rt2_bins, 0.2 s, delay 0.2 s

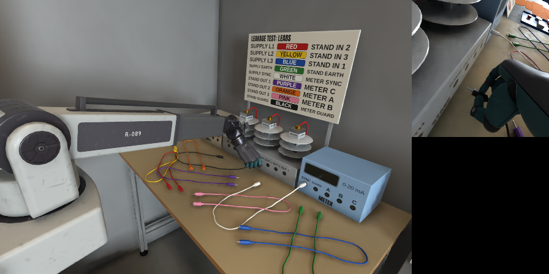R 815 -56 36, 35 7 -93, -18 -97 -14, 0, tips 18 37 105, 19 57 103, 7 33 70, -8 29 63, -17 31 56. Base. Camera -16 -502 557, 69 61 -38, 66 -75 1

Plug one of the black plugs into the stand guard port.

0 131 127 128 128 128 132 255 128 128 128 128 128 128 128 128 128 128 128 128 128 128 128 128 128 128
